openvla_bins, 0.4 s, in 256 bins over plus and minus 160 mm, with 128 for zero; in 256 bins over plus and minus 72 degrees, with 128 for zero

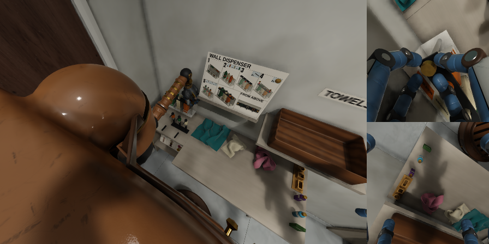R 641 347 336, 0 60 80, -70 -57 42, 195, tips 0 -110 179, 109 0 179, 0 109 179, -109 0 179. L 77 -173 1059, 21 53 82, -37 82 -43, 34, tips 0 27 179, 27 0 178, 0 -27 179, -25 0 178. Base. Head 45 53. Camera 946, 0 -60 -80

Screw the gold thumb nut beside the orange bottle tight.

128 128 128 128 128 128 255 128 128 128 128 128 128 128 128 128 128 128 128 128 128 128 126 127 129 28 128 122 128 124 128 128 128 132 128 134 128 128 128 128 128 128 128
